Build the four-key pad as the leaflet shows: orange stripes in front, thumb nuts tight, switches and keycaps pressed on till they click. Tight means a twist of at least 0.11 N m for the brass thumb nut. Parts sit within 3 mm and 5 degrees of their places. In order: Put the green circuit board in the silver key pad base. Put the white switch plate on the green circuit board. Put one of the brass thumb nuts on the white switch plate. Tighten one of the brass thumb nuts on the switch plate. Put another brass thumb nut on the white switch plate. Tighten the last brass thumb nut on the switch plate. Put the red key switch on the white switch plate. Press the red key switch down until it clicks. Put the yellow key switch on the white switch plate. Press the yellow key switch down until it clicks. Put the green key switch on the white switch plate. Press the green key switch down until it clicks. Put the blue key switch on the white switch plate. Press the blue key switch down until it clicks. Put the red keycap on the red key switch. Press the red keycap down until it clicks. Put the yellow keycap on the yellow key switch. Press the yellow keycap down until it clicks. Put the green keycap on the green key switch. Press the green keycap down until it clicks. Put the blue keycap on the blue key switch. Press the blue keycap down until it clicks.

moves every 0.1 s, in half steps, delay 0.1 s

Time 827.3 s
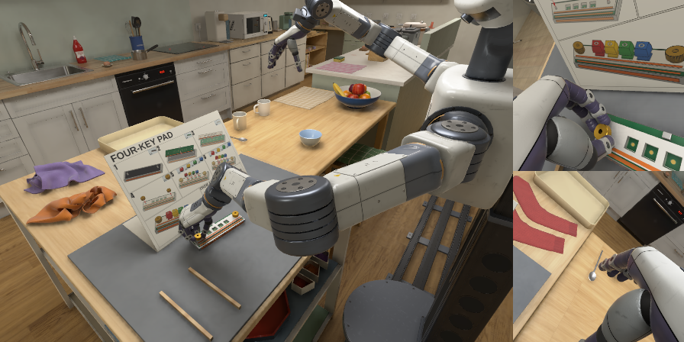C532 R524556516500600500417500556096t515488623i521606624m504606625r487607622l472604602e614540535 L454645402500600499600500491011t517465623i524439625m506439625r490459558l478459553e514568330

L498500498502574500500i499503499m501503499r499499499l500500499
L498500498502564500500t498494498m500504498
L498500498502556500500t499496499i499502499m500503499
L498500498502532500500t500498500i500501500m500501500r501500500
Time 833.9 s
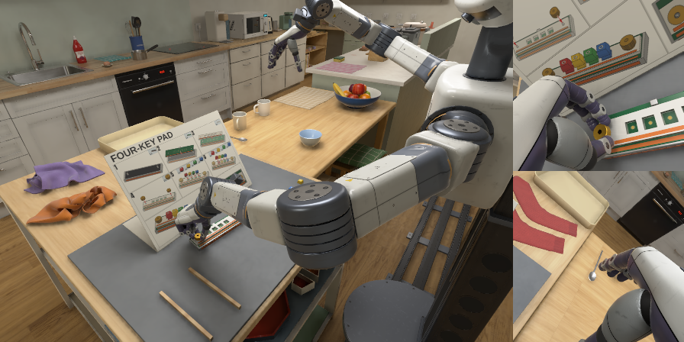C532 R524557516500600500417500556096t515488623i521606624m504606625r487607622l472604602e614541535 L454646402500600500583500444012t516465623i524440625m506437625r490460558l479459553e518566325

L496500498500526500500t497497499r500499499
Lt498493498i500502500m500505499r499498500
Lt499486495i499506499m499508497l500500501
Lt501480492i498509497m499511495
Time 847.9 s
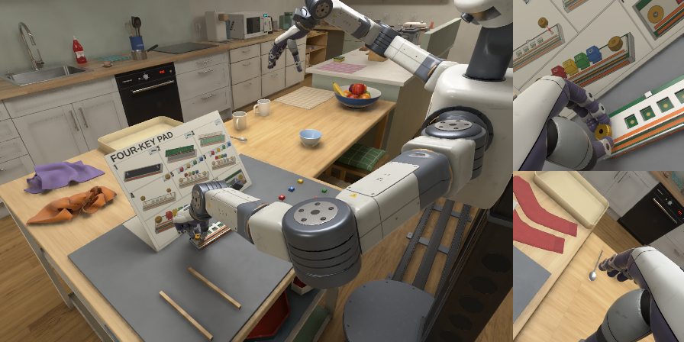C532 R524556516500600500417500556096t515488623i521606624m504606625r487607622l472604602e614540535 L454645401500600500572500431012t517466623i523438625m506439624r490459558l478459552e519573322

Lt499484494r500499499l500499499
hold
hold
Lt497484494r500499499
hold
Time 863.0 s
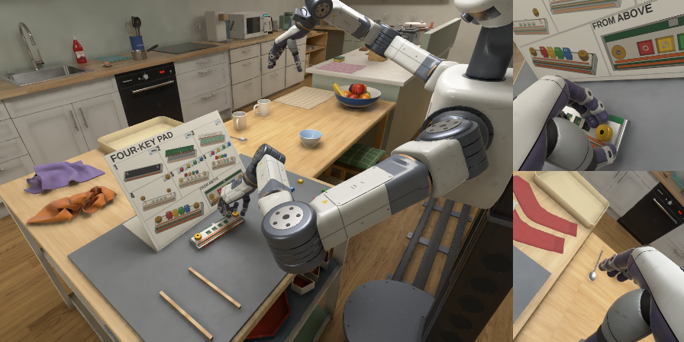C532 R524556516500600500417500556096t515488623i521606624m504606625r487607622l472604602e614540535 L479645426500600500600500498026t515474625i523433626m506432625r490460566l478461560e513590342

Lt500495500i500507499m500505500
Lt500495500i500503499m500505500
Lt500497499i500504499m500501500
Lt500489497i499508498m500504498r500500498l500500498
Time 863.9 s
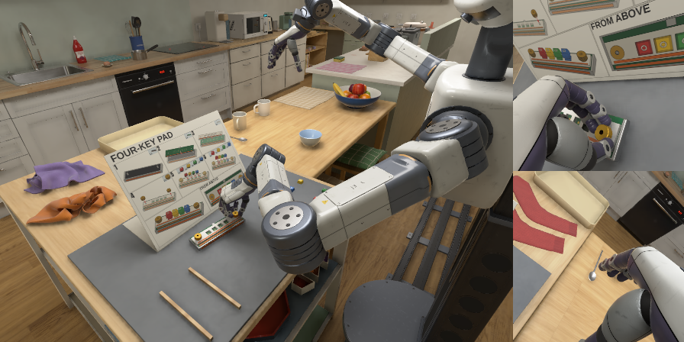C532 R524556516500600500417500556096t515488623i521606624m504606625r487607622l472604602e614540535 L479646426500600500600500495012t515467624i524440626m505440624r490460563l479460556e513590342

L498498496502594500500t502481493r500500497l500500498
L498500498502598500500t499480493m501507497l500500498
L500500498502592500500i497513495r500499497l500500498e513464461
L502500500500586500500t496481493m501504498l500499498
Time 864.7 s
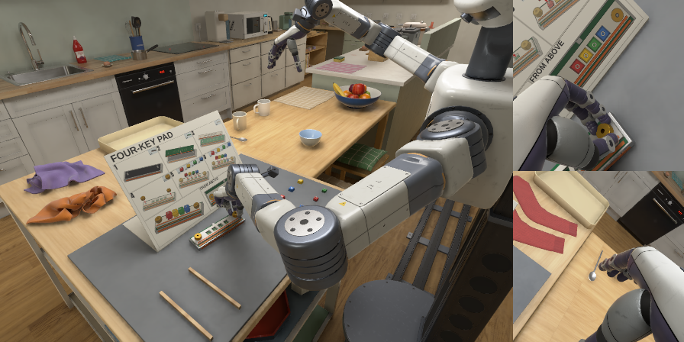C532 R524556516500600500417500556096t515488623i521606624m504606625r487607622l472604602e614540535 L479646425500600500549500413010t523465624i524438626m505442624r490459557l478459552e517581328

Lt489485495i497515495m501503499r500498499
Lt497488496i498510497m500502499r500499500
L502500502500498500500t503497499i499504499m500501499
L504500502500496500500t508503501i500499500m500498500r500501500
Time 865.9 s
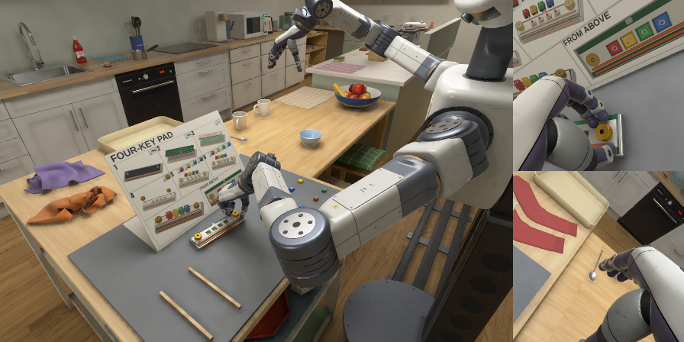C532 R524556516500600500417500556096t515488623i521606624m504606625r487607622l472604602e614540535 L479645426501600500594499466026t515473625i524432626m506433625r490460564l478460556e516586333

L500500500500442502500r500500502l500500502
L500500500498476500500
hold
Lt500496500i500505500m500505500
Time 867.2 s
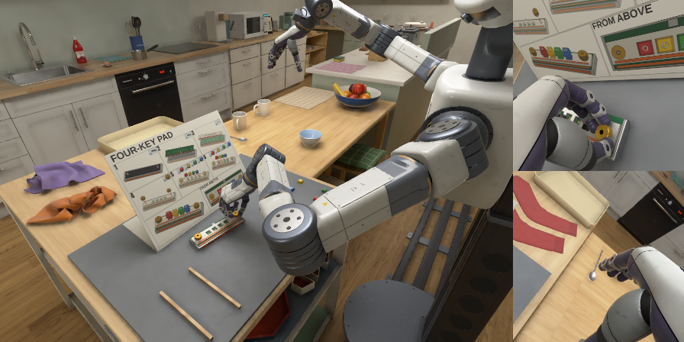C532 R524556516500600500417500556096t515488623i521606624m504606625r487607622l472604602e614540535 L479646426500600500600500498011t516466624i524440625m506440624r490460563l479461557e513591342

L498498498500574500500l500500498e515466441
L498498498500594500500t501481494r500500497l500499498
L500500498502598500500t499478492i498512496m500508496r500500497l501499498
L500500500502592500500t497476490i498514495m500509496l500499498
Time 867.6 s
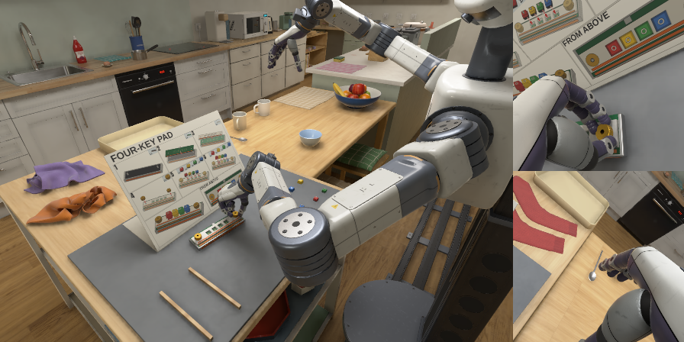C532 R524556516500600500417500556096t515488623i521606624m504606625r487607622l472604602e614540535 L479646425500600499587499450011t520466624i524439625m506442624r491460560l479460554e516586333

L500500500502586500500t496477490m500508496r500499498l500499498e507468475
L500498502502564500500t494479491m500506497
L500498500502534500500t493481492i497513495r499499498l500499498
Lt490482493r499499499
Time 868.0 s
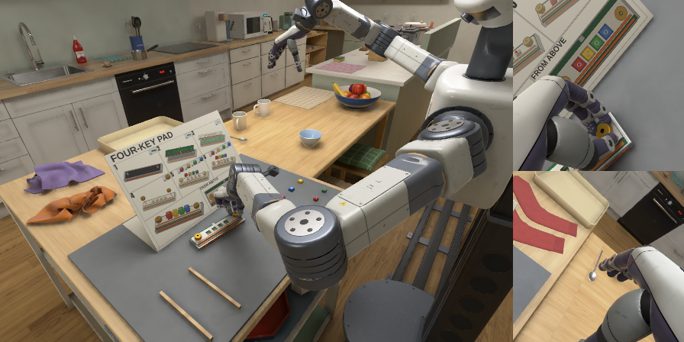C532 R524556516500600500417500556096t515488623i521606624m504606625r487607622l472604602e614540535 L479646425500600500551500414008t523465623i525439626m505443624r491459558l479459552e517581328

Lt489483493i497512496m501504498
Lt488483493i497513495r500498499
Lt492488496i498510497m501503499r500499499
L500498502500498500500t497496499i500504499m500501499r500501500
L500498502500494500500t500501500i500499500m500499500
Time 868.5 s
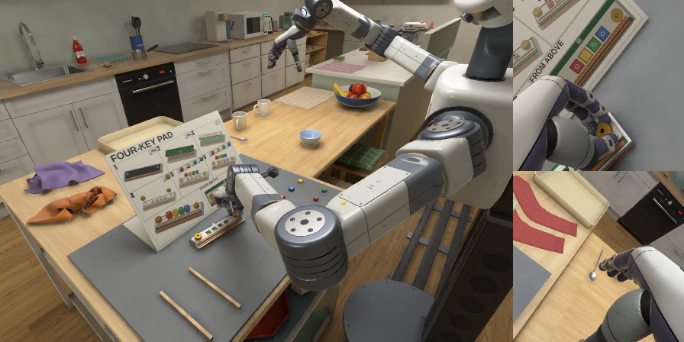C532 R524556516500600500417500556096t515488623i521606624m504606625r487607622l472604602e614540535 L479646425500600500550500413009t523465623i524438626m505443624r490458556l478458551e517581328

L502498502500490500500t500503500i500497500m500497500
L502494500500488500500t499504500i500495500m500495500
L502482500t495506500i500495499m500492500r500501502l501502502
L502468500t494507501i500495500m501490501r500499505l500502505
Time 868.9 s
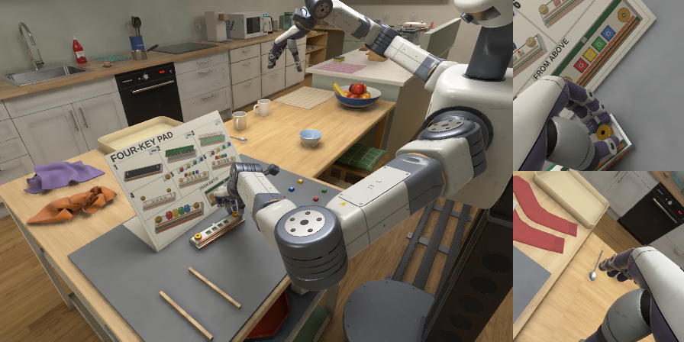C532 R524556516500600500417500556096t515488623i521606624m504606625r487607622l472604602e614540535 L479645425500600500556500417017t523469624i524435626m505438624r490459556l478458551e517581328

L506452503t494517501i499485500m501481501r500500505l500501504
L516446504498504500500t496518500i499483500m501482500r500500503l500501503
L531454510500508500500m501487500r500500502l501501504
L543470513500510500500r500500502l501501504
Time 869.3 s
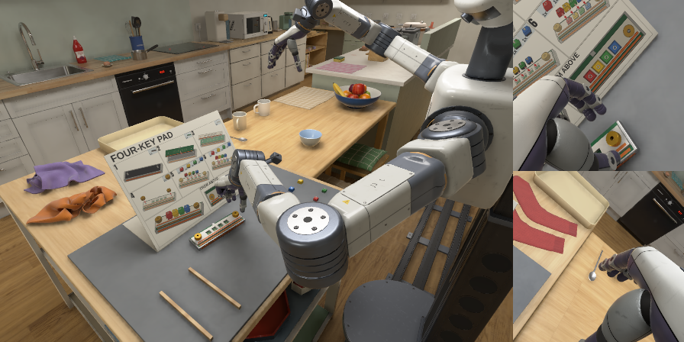C532 R524556516500600500417500556096t515488623i521606624m504606625r487607622l472604602e614540535 L481635426500600500554500416052t516486624i524419625m506419625r490459561l478461555e517578327

L543486513500510500500t499503500r500500502
L533496510500508500500r500500502
L518502504r500500502
Lr500500502
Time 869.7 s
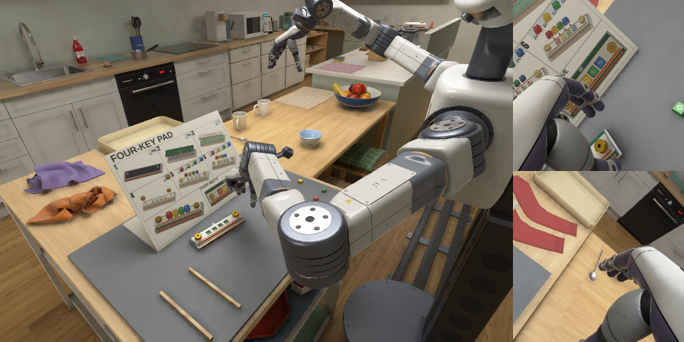C532 R524556516500600500417500556096t515488623i521606624m504606625r487607622l472604602e614540535 L489632428500600500549500413060t515491624i523416625m507416625r490459564l479461559e518578326

L500500500l500500501
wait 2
Lt500501500i500499500
Lt500505501i498494501m499510497
Lt500513501i495486501m498529481
Lt500518499i494482499m499536463
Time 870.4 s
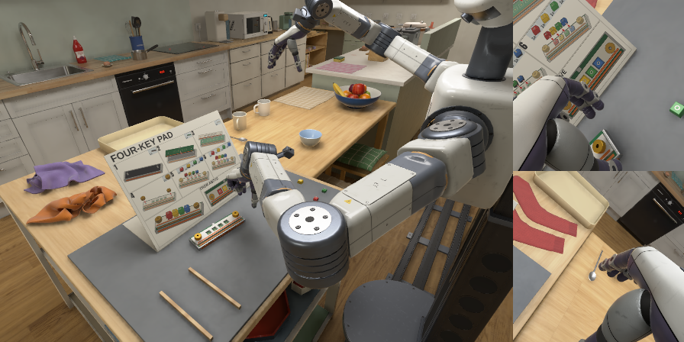C532 R524556516500600500417500556096t515488623i521606624m504606625r487607622l472604602e614540535 L489633428500600500549500413062t515494625i522411626m506422623r490459566l479461560e518578326

Lt500516498i494486498m501528460
Lm501513472
hold
Lm500502493
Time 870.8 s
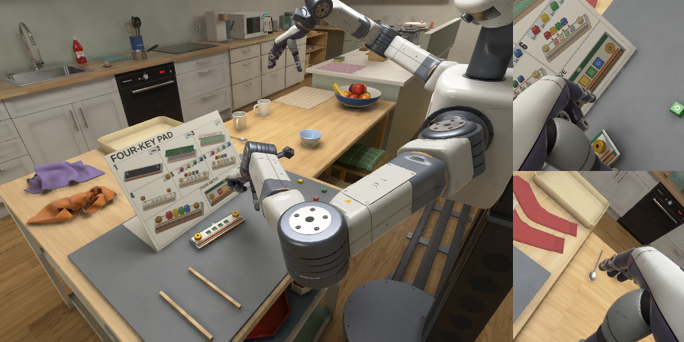C532 R524556516500600500417500556096t515488623i521606624m504606625r487607622l472604602e614540535 L489632428500600500549500413070t515512623i516396624m506456581r490459566l479461560e518578326

Lm500500495
L512502503500498500500t500489501i499512501
L531504510500494500500
L556510519500490500500t500487500i500512499e495506511
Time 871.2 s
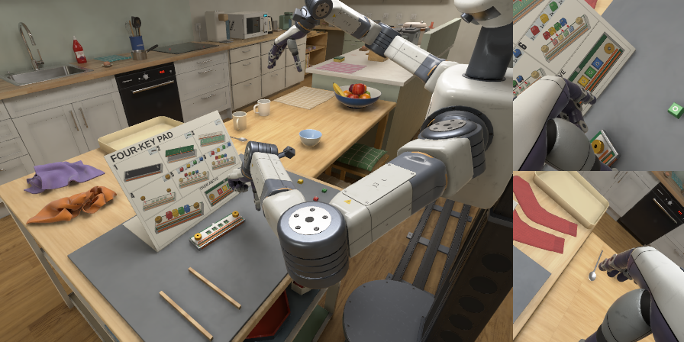C532 R524556516500600500417500556096t515488623i521606624m504606625r487607622l472604602e614540535 L491633429500600500550500413062t515507624i515403626m506457575r490459566l479461560e518578326

L580512525500484500500t500490496i500510490e490508521
L595514531500482500500t500488489i501512483e486522533
L605516534500480500500t501487483i501511484e483534546
L609518535500478500500t501490486i501510491
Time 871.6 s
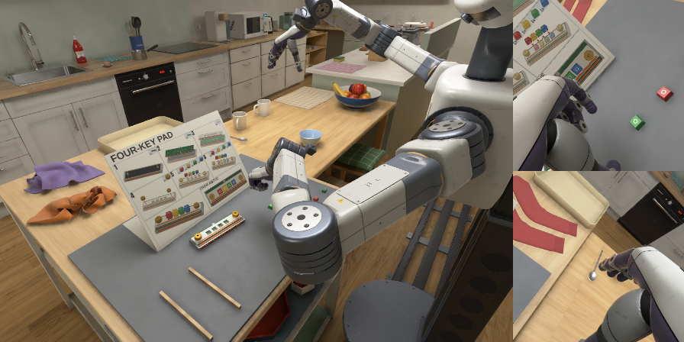C532 R524556516500600500417500556096t515488623i521606624m504606625r487607622l472604602e614540535 L507635434500600500559500419037t515491618i516420613m506457575r490459566l479461560e516580330

L611518535500478500500t501488492i501510498
L611518535498478500500t501490498i501505500
L610518537498478500500t500495499i500505500
L605522534500480500500i500503500e497564616
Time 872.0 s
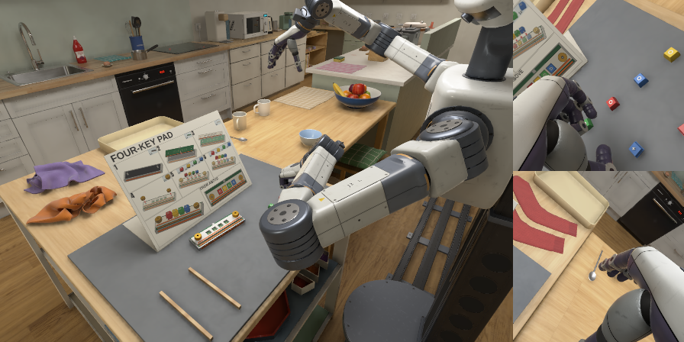C532 R524556516500600500417500556096t515488623i521606624m504606625r487607622l472604602e614540535 L530639441500600500571500430019t517477607i517429608m506457575r490459566l479461560e512591345

L593530531500482500500
L572538522498486498500t500499500
L539540513498492498500t500499500i500502499
L514534504t501494498i501507497m500500498r500500498l500499498
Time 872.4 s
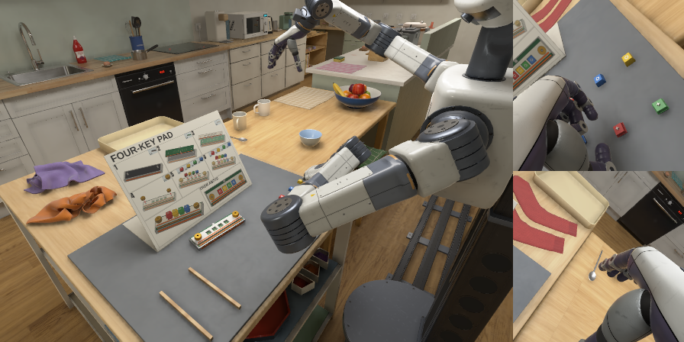C532 R524556516500600500417500556096t515488623i521606624m504606625r487607622l472604602e614540535 L547645446500600500579500439017t516477606i517432608m506457574r490459566l479461560e514604366

Lt500498500i500502499m500500499r500501500l500500499
Li500498500m500499500
Lt500501501m500500501l500500501
Lm500500501r500500501
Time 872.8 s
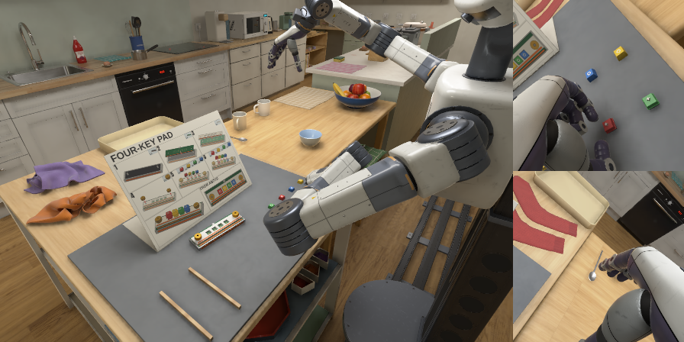C532 R524556516500600500417500556096t515488623i521606624m504606625r487607622l472604602e614540535 L548649447500600500579499439014t517474606i517433607m506456574r490460565l478461559e515607367

L498502502
L493512509500502502500
L488524517500506502500
L490532513
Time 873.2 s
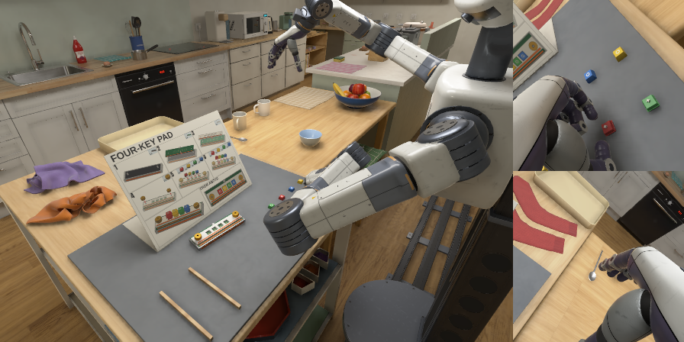C532 R524556516500600500417500556096t515488623i521606624m504606625r487607622l472604602e614540535 L547650448500600500579500438015t517474606i517432607m506457574r490460566l478461560e515607367

L495532505
L500520500e500502496
hold
hold
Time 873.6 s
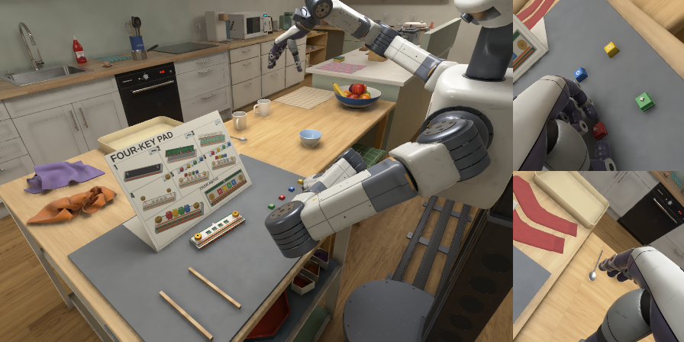C532 R524556516500600500417500556096t515488623i521606624m504606625r487607622l472604602e614540535 L546655449500600500577500437015t517474606i517432607m506457574r490460566l478461560e516608366

L502500500t501495500i500504501
hold
Li500505500
Lt500498500i501505500
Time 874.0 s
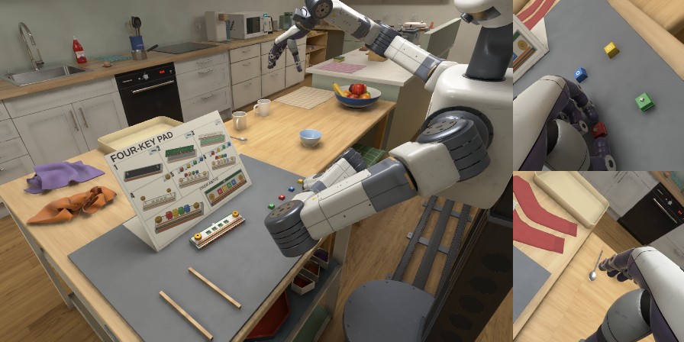C532 R524556516500600500417500556096t515488623i521606624m504606625r487607622l472604602e614540535 L546655449500600500577500437009t518470606i517435608m506457574r490460566l478461560e516608367

Lt500499500i501505500
Lt500499500i501505500
Lt500498500i500505500
Lt500497500i500505500
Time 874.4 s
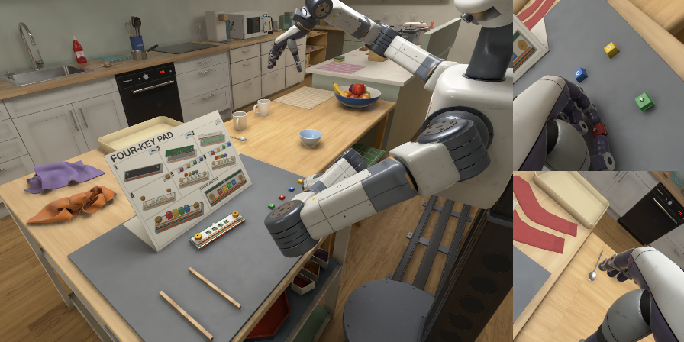C532 R524556516500600500417500556096t515488623i521606624m504606625r487607622l472604602e614540535 L547655449500600500577500437005t518469606i519440608m506457574r490460566l478461560e516608367

Lt500499500i500501500
Lt500499499i500503498m500500499r500500499l501500499
Lt501498498i501503497m500500497r500500497l501500497
Lt500496499i501505498
Lt500497499m500500497r500500497
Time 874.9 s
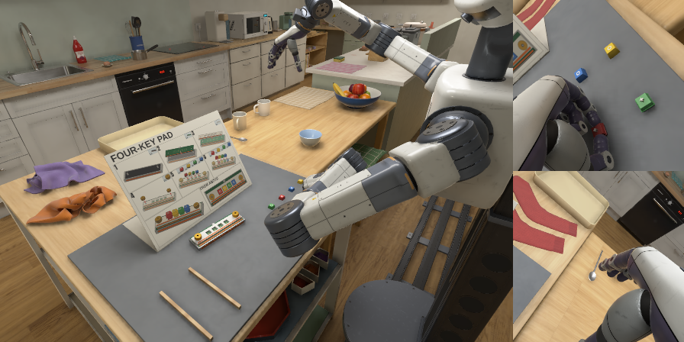C532 R524556516500600500417500556096t515488623i521606624m504606625r487607622l472604602e614540535 L547655449500600500577500437003t518467606i518442608m506457572r490460564l479461558e516608367

Lm500500497r500500497l500500498
Lm500500497l500500498
Lm500500497r500499498l500499498
L500492500
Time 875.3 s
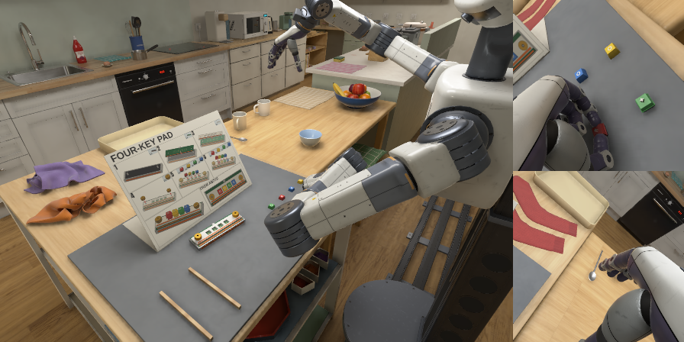C532 R524556516500600500417500556096t515488623i521606624m504606625r487607622l472604602e614540535 L547655449500600500577500437002t518467606i519442608m506457569r490460561l479461555e516608367

L500474500
L487452494m500499499r500499498l500499499
L466440484500502500500
L441448473
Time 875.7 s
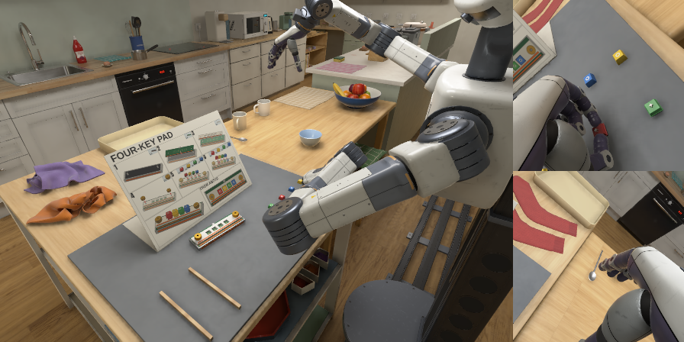C532 R524556516500600500417500556096t515488623i521606624m504606625r487607622l472604602e614540535 L545648448500600500577500437002t518467607i519442609m506456567r490459560l479459554e515606367

L420470460500504500500e486440412
L405488453500504500500
L399496452500506500500
L401500452
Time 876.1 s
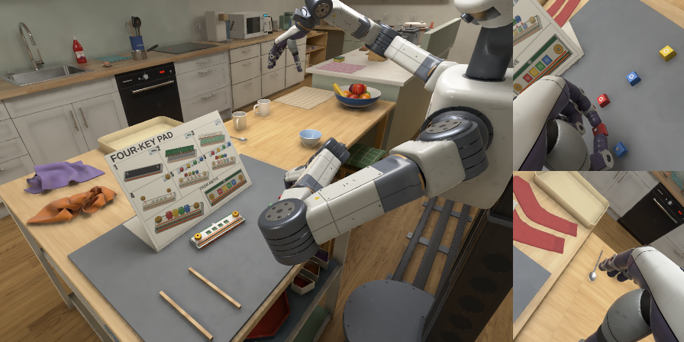C532 R524556516500600500417500556096t515488623i521606624m504606625r487607622l472604602e614540535 L528643440500600499576500435003t518467607i519442609m506456566r490459559l478459554e512595351

L401500452502504500500
L401500452502504500500
L401498452500504500500
L401500452500504500500e520464448
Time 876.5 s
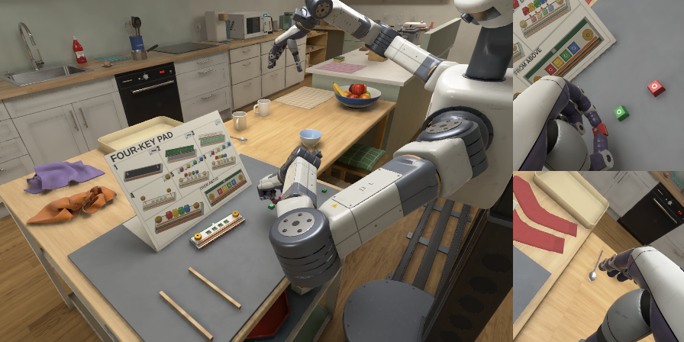C532 R524556516500600500417500556096t515488623i521606624m504606625r487607622l472604602e614540535 L508643431500600500573500432003t518467607i519442609m506456566r490459559l478459554e516586333

L399500452500504500500e517464458
L401500452500504500500
L403500452500504500500
L401500452502504500500
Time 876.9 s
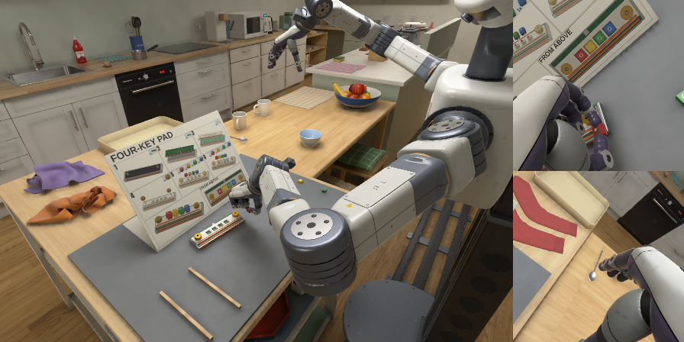C532 R524556516500600500417500556096t515488623i521606624m504606625r487607622l472604602e614540535 L487643421500600500571500430003t518467607i519442609m506456566r490459559l478459554e519579324

L401500452502506500500
L403500454
L412502460500504502500
L433510468
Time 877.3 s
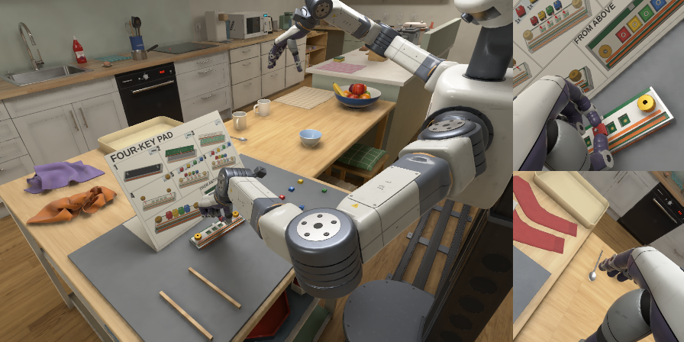C532 R524556516500600500417500556096t515488623i521606624m504606625r487607622l472604602e614540535 L467643412501600500569500428003t518467607i519442609m506456566r490459559l478459554e521577322

L454518477
L477518487
hold
L498502500
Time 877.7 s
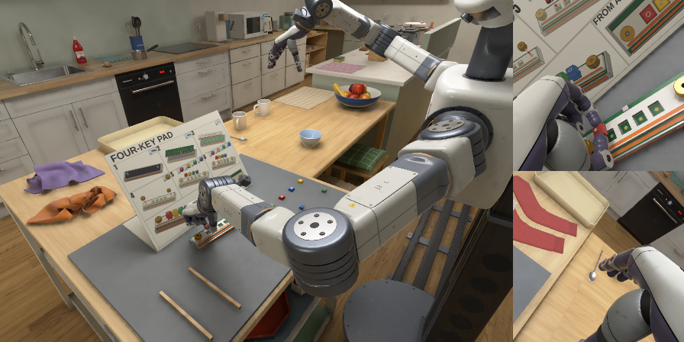C532 R524556516500600500417500556096t515488623i521606624m504606625r487607622l472604602e614540535 L459645408500600500568500427003t518467607i519442609m506456566r490459559l478459554e520578323

hold
hold
L502510502500502500500
L502518502
L502520502
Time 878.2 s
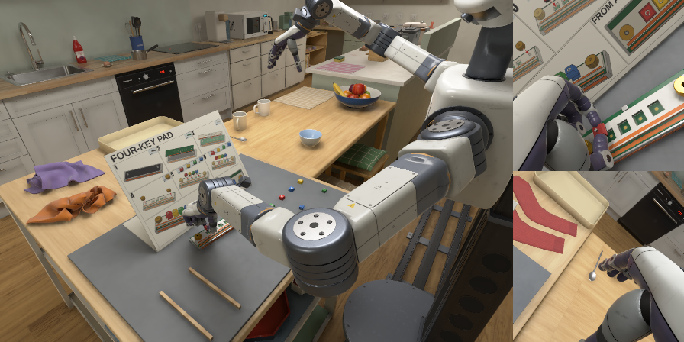C532 R524556516500600500417500556096t515488623i521606624m504606625r487607622l472604602e614540535 L459647408500600500568500426003t518467607i519442609m506456566r490459559l478459554e520578323

L500516500
L500512500
L500510500
hold
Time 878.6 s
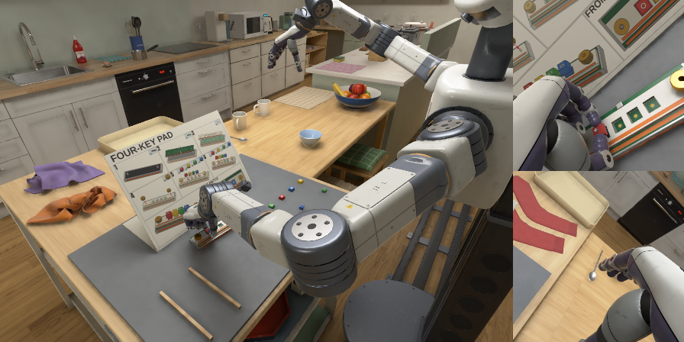C532 R524556516500600500417500556096t515488623i521606624m504606625r487607622l472604602e614540535 L459649408500600500568501426003t518467607i519442609m506456566r490459559l478459554e519580324

hold
hold
L500504500
hold
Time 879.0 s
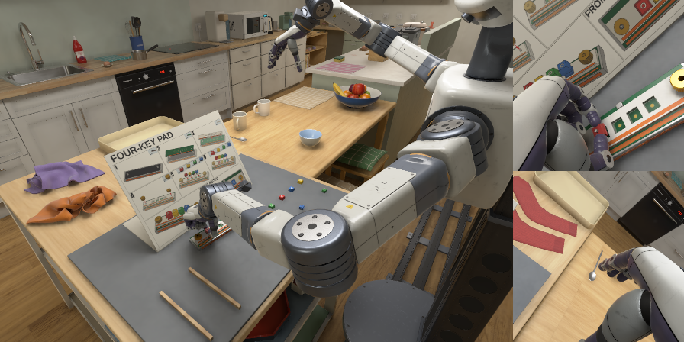C532 R524556516500600500417500556096t515488623i521606624m504606625r487607622l472604602e614540535 L459649408499600500568501426003t518467607i519442608m506456566r490459559l478459554e519580324

hold
hold
L498504500
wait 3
L500504498
hold
hold
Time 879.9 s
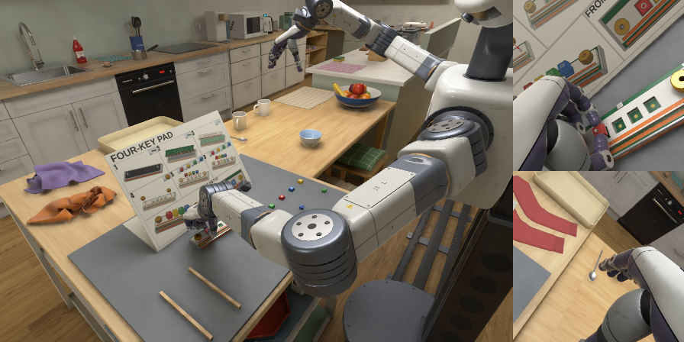C532 R524556516500600500417500556096t515488623i521606624m504606625r487607622l472604602e614540535 L459649409499600500568501426003t518467607i519442608m506456566r490459559l478459554e519580324

L502504496
hold
hold
hold
L502502500
